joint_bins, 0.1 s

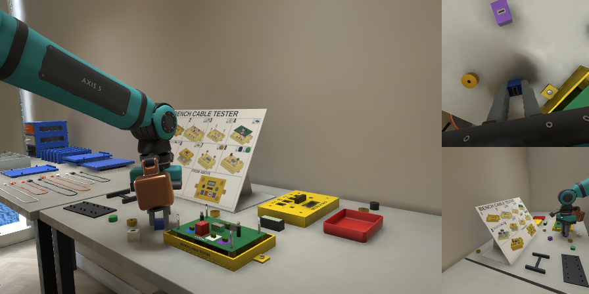R joints -21 -11 123 0 68 145, 488 168 23, 0 0 -100, 83 -56 0, 21. Camera 160 -493 281, 61 78 -13, 79 -62 -3

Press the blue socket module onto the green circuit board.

128 128 127 128 130 128 23
